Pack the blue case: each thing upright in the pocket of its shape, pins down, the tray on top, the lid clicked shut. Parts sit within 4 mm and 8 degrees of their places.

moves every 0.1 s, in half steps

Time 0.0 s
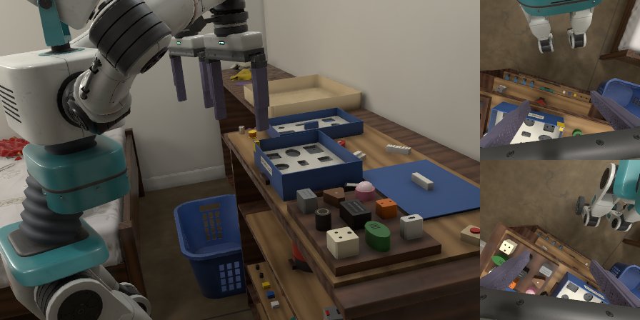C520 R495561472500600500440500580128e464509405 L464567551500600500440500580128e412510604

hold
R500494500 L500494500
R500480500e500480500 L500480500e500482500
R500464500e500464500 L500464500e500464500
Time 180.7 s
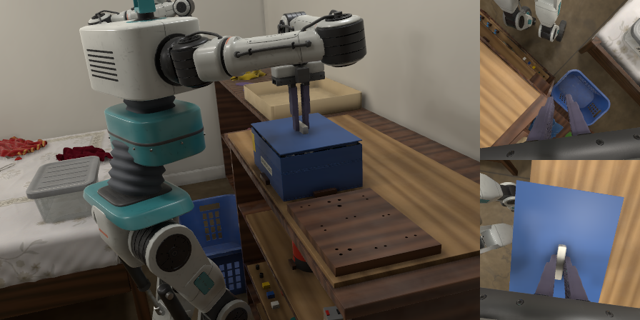C520 R533590546501600500598499522015e546525472 L452575659500600500409500543025e378518668

R500508500
R500508500
R500508500
R500506500
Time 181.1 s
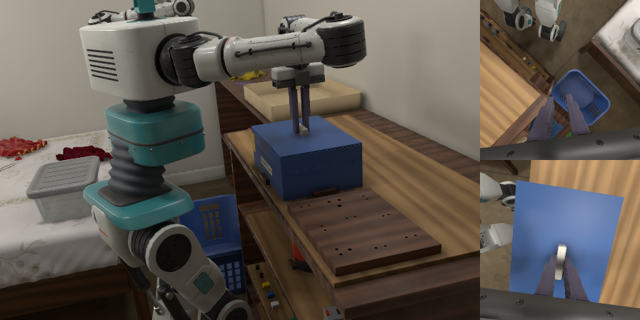C520 R533592546500600500598500522015e546526473 L452575659500600500409500543025e378518668

hold
hold
R501512498
R501516498
R501520498
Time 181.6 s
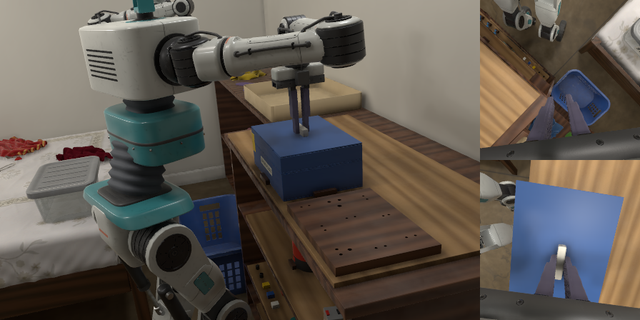C520 R533592546501600500598499522015e546526473 L452575659500600500409500543025e378518668

R501526498
hold
hold
R500516500
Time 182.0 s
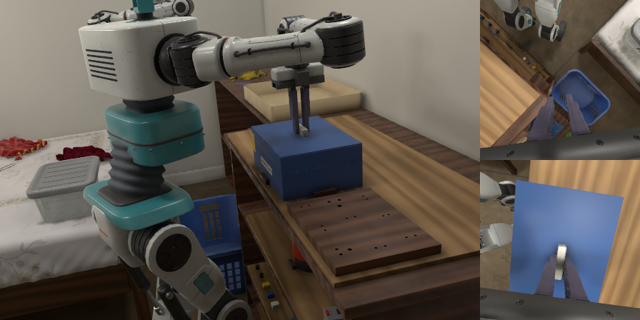C520 R533592546501600500598499522015e546526473 L452575659500600500409500543025e378518668

R500506500
R500498500
R500492500
R500490500
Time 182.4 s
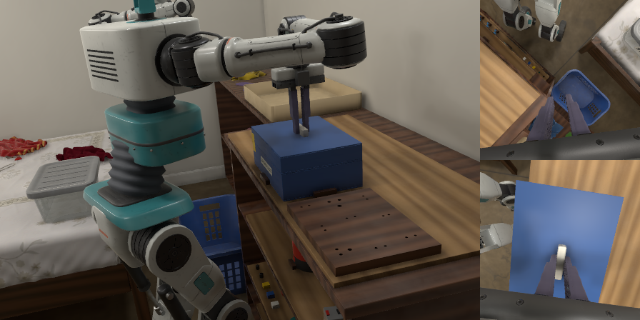C520 R533592546501600500598499522015e546526473 L452575659500600500409500542025e378518668

hold
hold
hold
hold
R500500500
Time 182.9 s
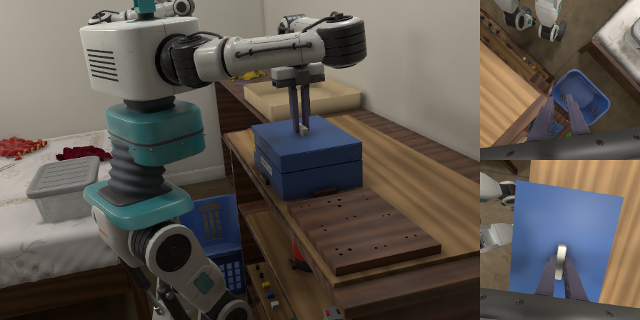C520 R533591546501600499598499522015e546526473 L452575659500600500409500543025e378518668

R500504500500500500512
R498504499
hold
hold
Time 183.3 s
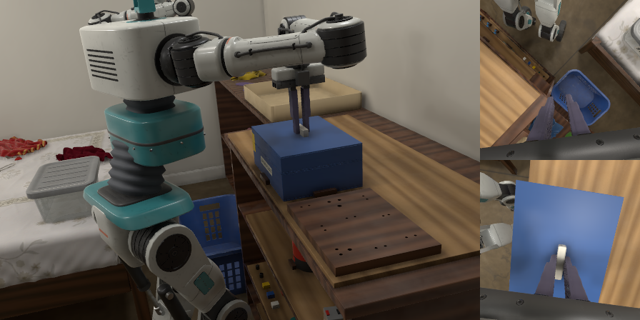C520 R533592546501600500598499522023e546526473 L452575659500600500409500543025e378518668

hold
hold
R500498500500500500506
R500486500
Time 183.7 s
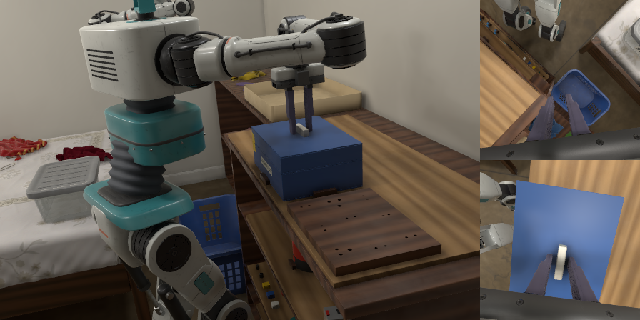C520 R533592546501600499598500522033e546526473 L452575659500600500409500543025e378518668

R501466498500500500521
R501428498
R502394494500500500515e494458498
R512392472e486458480
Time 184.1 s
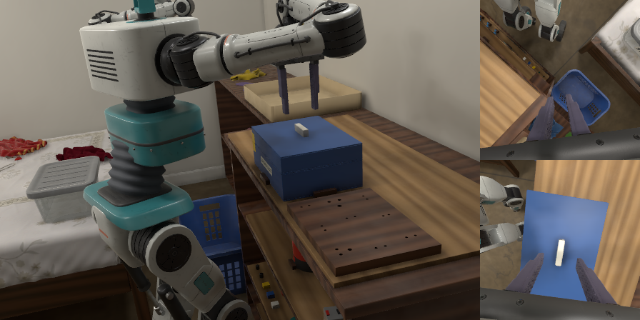C520 R533574545501600500597499522069e546521473 L452575659500600500409500542025e378518668

R521412446e478480452
R530448417
R536480400
R539496399
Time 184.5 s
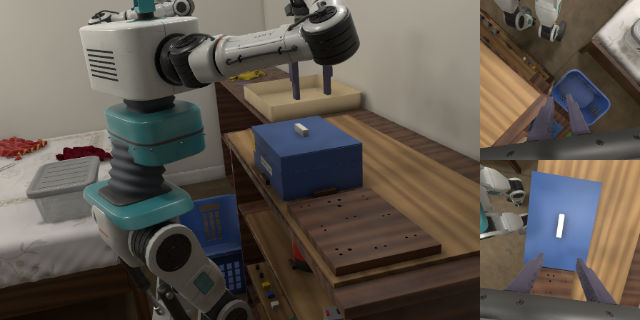C520 R540564527501600500598499522069e539521458 L452575659500600500409500543025e378518668

R536502407
R525502433
R513502462
R505502485
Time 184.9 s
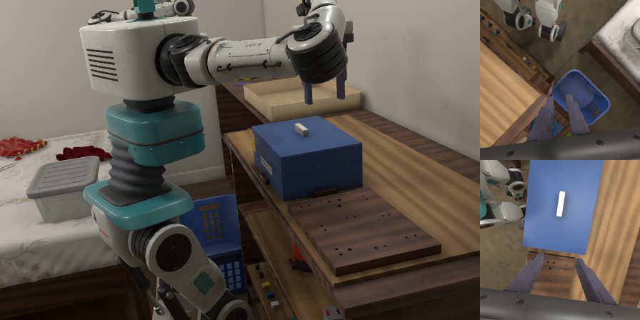C520 R544564515501600500598499522069e531526447 L452575659500600500409500542025e378518668

hold
R501500498
hold
hold
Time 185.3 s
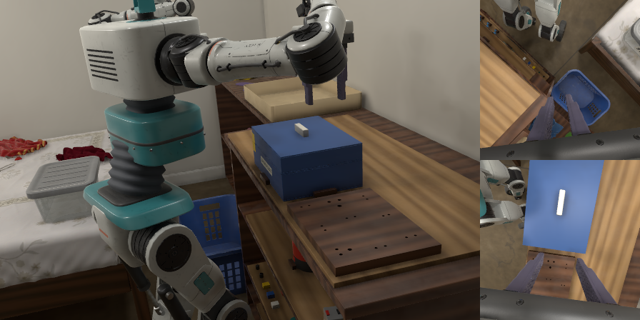C520 R545564514501600500598499522069e531526447 L452575659500600500409500543025e378518668

hold
hold
hold
hold
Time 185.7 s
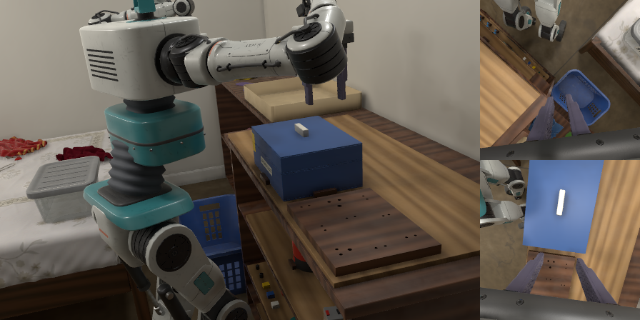C520 R545564514501600500598499522069e531526447 L452575659500600500409500543025e378518668

done
